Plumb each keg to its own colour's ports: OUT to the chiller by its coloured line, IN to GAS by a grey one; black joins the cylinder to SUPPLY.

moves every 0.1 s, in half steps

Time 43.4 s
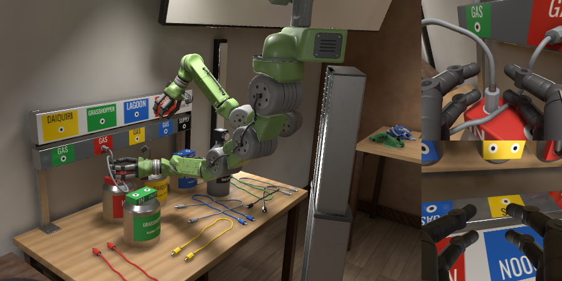C517 R454598660451586513446482418033t518475647i518525646m482525646r482475647e538591623 L411641604401502489489500599027t519521647i518479646m482479646r482523647e515612552

Lt500499500i500501500m500501500
Lr500499500
hold
Lr500498499
L504504498t500503500i500497500m500497500r500501499
L514502500t500504500i500496500m500495500r500503499
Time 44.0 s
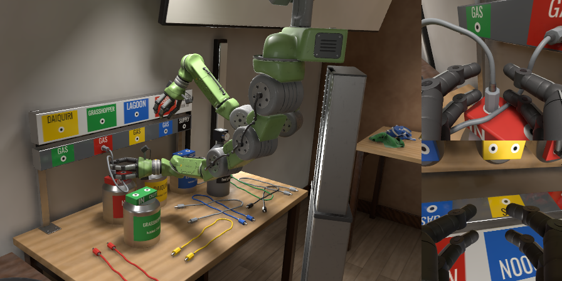C517 R454598660451586513446482418033t518475647i518525646m482525646r482475647e538591622 L411641604401502489489500599026t519521647i518479646m482480646r482523647e515612552

L529498499m500496500
L551486501
L571472504
L589460509
L597458511500498500500
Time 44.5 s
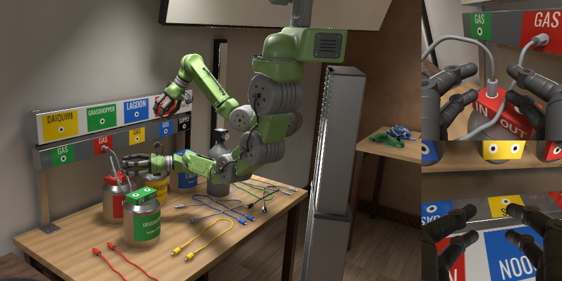C517 R454598660451586513446482418033t518475647i518525646m482525646r482475647e538591622 L426636606401503489489501599034t519525647i518475646m482475647r482526646e525616547

L595484507512494496500
L587516500530490490500r500499500
L566540497543484484500
L545552493550478480500
L532556494552474478500
